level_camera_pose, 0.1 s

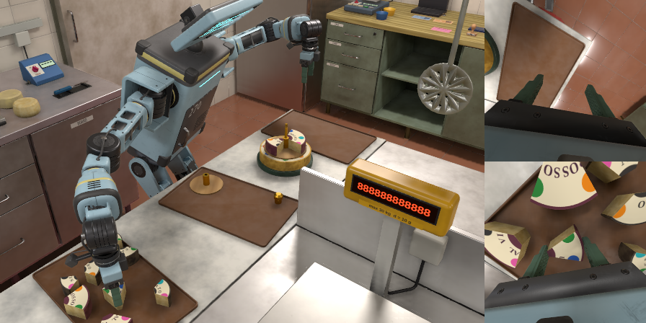R -347 961 858, 0 100 0, -42 0 91, 64. L 277 791 1911, 0 100 0, 41 0 91, 81. Base. Camera 1003, 0 54 84, 100 1 0
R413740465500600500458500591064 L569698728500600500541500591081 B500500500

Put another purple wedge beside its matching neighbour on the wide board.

R413739465500600500458500591060
